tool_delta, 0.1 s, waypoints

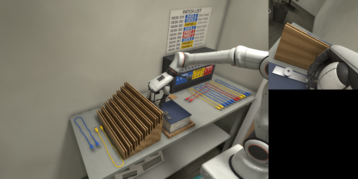R 133 582 763, -1 100 -1, -96 -1 -27, 14, tips 20 47 176, 33 82 177, 9 83 177, -14 59 80, -31 59 72. Base. Camera 705, -1 53 85, 100 1 0

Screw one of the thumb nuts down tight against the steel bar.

R502501500499498546486t503508498i500498499m500498499r499502499l501499501 B500500500
